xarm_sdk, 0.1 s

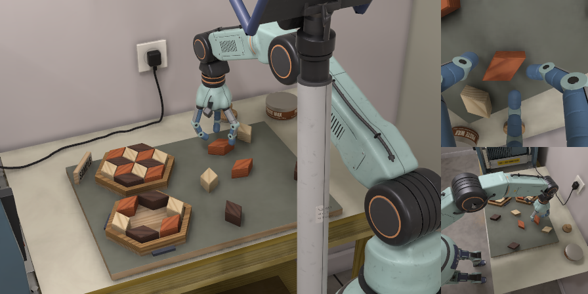R 624 175 77, -1 0 -100, 83 56 -1, 54, tips 0 -55 147, 21 13 146, -22 13 146. Base. Camera -928 630 1111, 80 -24 -55, -30 -96 -1
arm.set_servo_cartesian([624.1, 175.4, 76.8, -179.4, -0.1, 123.8])
arm.set_gripper_position(322)
arm.move_thumb(0.0, -55.2, 146.7)
arm.move_index(21.1, 12.6, 146.3)
arm.move_middle(-21.6, 12.6, 146.2)
base.move(0.0, 0.0, 0.0)

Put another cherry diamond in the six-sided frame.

arm.set_servo_cartesian([625.0, 175.8, 68.1, -179.4, -0.1, 123.8])
arm.set_gripper_position(238)
arm.move_thumb(0.0, -42.0, 146.8)
arm.move_index(17.2, 10.6, 146.3)
arm.move_middle(-18.6, 10.6, 146.2)
